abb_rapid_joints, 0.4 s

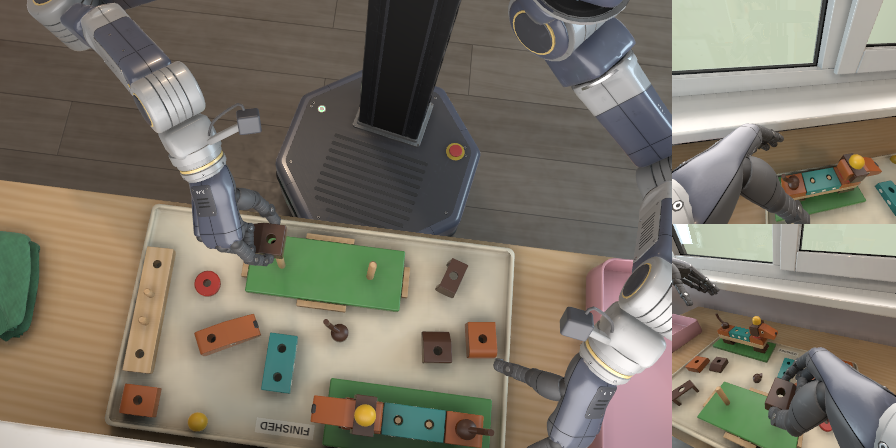R joints 53 70 -74 116 69 -66 57, 451 -58 200, -11 53 -84, 98 20 -1, 24, tips 15 20 124, 14 73 125, 6 45 63, -10 43 56, -22 42 51. L joints 62 65 -52 93 65 -77 45, 573 301 241, 19 -54 -82, -94 -34 1, 96, tips 15 12 123, 21 -106 124, 4 -106 125, -13 -107 122, -28 -104 102. Torso joints 457. Base. Camera 645 103 1053, -27 -9 -96, -33 94 0
T_ROB_R: MoveAbsJ [53.3,69.5,-74.1,116.1,69.4,-65.7,57.1], vmax, fine, tool0;
T_ROB_R: g_MoveTo 23.8;
T_ROB_R: Set_thumb [15.2,20.0,124.1];
T_ROB_R: Set_index [14.3,73.0,125.5];
T_ROB_R: Set_middle [6.2,44.6,62.6];
T_ROB_R: Set_ring [-10.4,42.6,56.0];
T_ROB_R: Set_little [-22.1,41.9,50.7];
T_ROB_L: MoveAbsJ [62.2,65.4,-51.7,92.8,65.2,-76.9,45.3], vmax, fine, tool0;
T_ROB_L: g_MoveTo 96.0;
T_ROB_L: Set_thumb [15.0,12.0,123.1];
T_ROB_L: Set_index [21.1,-105.7,124.2];
T_ROB_L: Set_middle [4.0,-106.2,125.3];
T_ROB_L: Set_ring [-12.5,-106.9,121.5];
T_ROB_L: Set_little [-28.1,-104.4,102.2];
Set_torso [457.4];
Set_base [0.0,0.0,0.0];

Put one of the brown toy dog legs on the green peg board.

T_ROB_R: MoveAbsJ [53.9,67.9,-75.6,116.0,67.9,-64.7,56.4], vmax, fine, tool0;
T_ROB_R: g_MoveTo 8.8;
T_ROB_R: Set_thumb [17.0,41.8,119.0];
T_ROB_R: Set_index [17.3,51.4,120.3];
T_ROB_R: Set_middle [6.2,44.7,62.5];
T_ROB_R: Set_ring [-10.2,42.4,56.2];
T_ROB_R: Set_little [-21.6,41.5,50.9];
Set_base [-0.1,0.0,0.0];
